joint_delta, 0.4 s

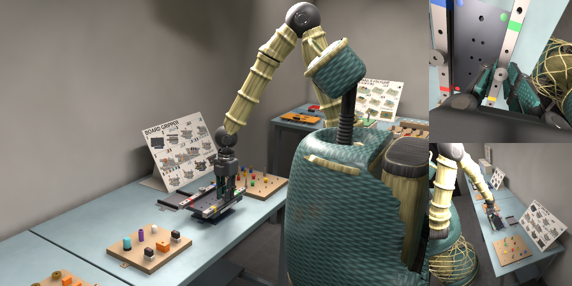R joints 159 0 21 134 -16 -27 127, 499 -80 83, 0 1 -100, -100 6 0, 23. Torso joints 574. Base. Camera -265 1153 783, 52 -79 -32, -83 -55 0

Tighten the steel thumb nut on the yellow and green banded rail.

R511475489500555504559497 B500500500
